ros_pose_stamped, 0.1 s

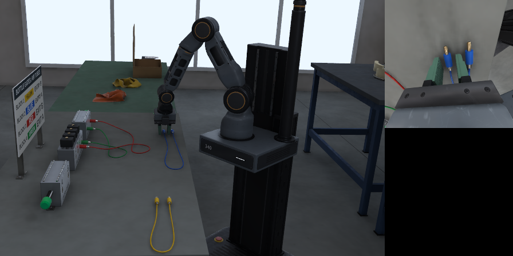R 180 -325 16, -13 -16 -98, -79 61 0, 29. Base. Camera 1536 1131 699, -69 -65 -32, -70 72 4
pose: {position: {x: 0.1797, y: -0.3252, z: 0.0159}, orientation: {x: 0.438, y: -0.893, z: 0.045, w: 0.095}}
gripper: {position: 0.0295}
base: {forward: 0.0000, left: 0.0000, turn_left: 0.000}

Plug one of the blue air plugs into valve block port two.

pose: {position: {x: 0.1797, y: -0.3253, z: 0.0163}, orientation: {x: 0.438, y: -0.893, z: 0.045, w: 0.095}}
gripper: {position: 0.0005}
